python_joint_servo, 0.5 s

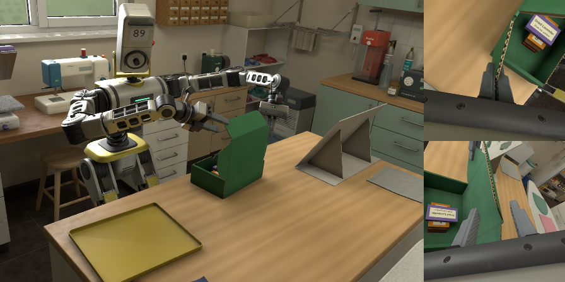R joints 93 38 -73 87 -67 44 -72, 565 -21 269, 38 85 -37, 70 0 71, 48. L joints 110 44 -100 62 -59 81 -47, 580 261 172, 19 -42 -89, -91 -42 0, 2. Torso joints 378. Base. Camera 1374 -974 756, -61 69 -40, 72 69 8
right.servo_j([1.628, 0.666, -1.270, 1.523, -1.162, 0.770, -1.258])
right.gripper.move(0.048)
left.servo_j([1.918, 0.772, -1.753, 1.090, -1.028, 1.415, -0.820])
left.gripper.move(0.002)
torso.move(0.378)
base.move(0.000, 0.000, 0.000)

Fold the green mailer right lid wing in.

right.servo_j([1.807, 0.674, -1.430, 1.453, -1.173, 1.002, -0.848])
right.gripper.move(0.059)
left.servo_j([1.915, 0.774, -1.752, 1.091, -1.025, 1.412, -0.818])
left.gripper.move(0.000)
